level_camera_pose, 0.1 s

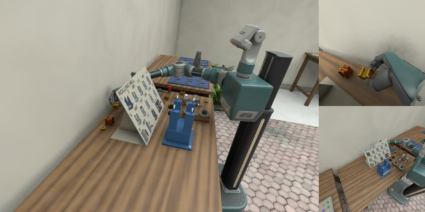R -221 543 954, -2 62 -78, -100 -1 2, 24, tips 15 28 124, 23 67 125, 7 67 125, -10 42 56, -22 42 51. Base. Camera 1362, 4 49 87, 100 -8 0
R445636488498562422400499502024t500500500i500500500m500500500r500500500l500500500 B500500500

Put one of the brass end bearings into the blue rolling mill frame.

R445635489498562422400499502009t502522493i499489497m499488496r499499501l501500500
